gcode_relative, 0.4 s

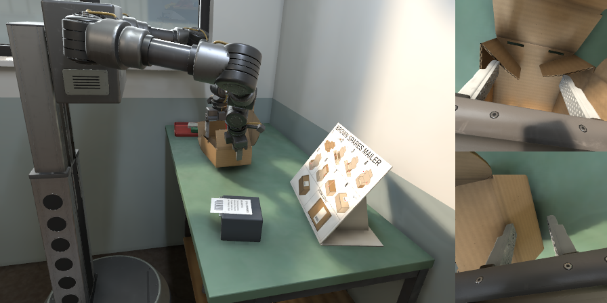R 535 -68 942, 18 45 -88, 7 -89 -44, 46. L 510 163 934, 0 2 -100, 100 8 0, 87. Base. Camera 205 -1137 1407, 24 89 -38, 97 -24 6

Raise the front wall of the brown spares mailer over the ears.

T1 G91 G1 X4.0 Y12.3 Z-12.9 A-9.3 B-6.7 C-1.9 S47.8
T2 G91 G1 X0.0 Y0.0 Z0.0 A0.0 B0.0 C0.0 S86.2
M100 (base) 0.0 0.0 0.1
